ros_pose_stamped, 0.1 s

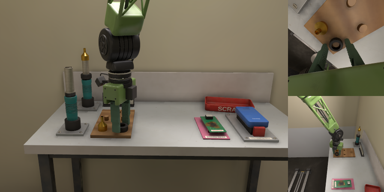R 817 -26 19, 0 0 -100, 56 -83 0, 50. Camera 179 312 340, 80 -52 -30, -55 -84 0
pose: {position: {x: 0.8173, y: -0.0262, z: 0.0193}, orientation: {x: -0.957, y: -0.291, z: 0.001, w: 0.000}}
gripper: {position: 0.0505}

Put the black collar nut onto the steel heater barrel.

pose: {position: {x: 0.8175, y: -0.0263, z: 0.0150}, orientation: {x: -0.957, y: -0.291, z: 0.000, w: 0.000}}
